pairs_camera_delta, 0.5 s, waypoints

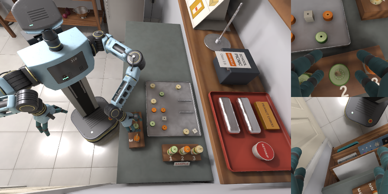R -461 120 755, -9 48 87, 41 -78 47, 112, tips 19 -66 131, 19 66 131, -19 66 131, -19 -66 131. L -51 177 947, 57 46 68, -12 86 -49, 51, tips 19 34 131, 19 -34 131, -19 -34 131, -19 34 131. Base. Camera 1027, 8 -48 -87

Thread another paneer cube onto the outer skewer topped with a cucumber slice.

R: position x=+0 y=+0 z=+0 rotation rx=+0.1 ry=+0.2 rz=+0.0 index index_x=+0 index_y=+0 index_z=+0 middle middle_x=+0 middle_y=+0 middle_z=+0 ring ring_x=+0 ring_y=+0 ring_z=+0 | L: position x=+30 y=-66 z=-98 grip=-1 thumb thumb_x=+0 thumb_y=+0 thumb_z=+0 index index_x=+0 index_y=+0 index_z=+0 middle middle_x=+0 middle_y=+0 middle_z=+0 ring ring_x=+0 ring_y=+0 ring_z=+0 | base forward=+0 left=+0 turn_left=+0.0
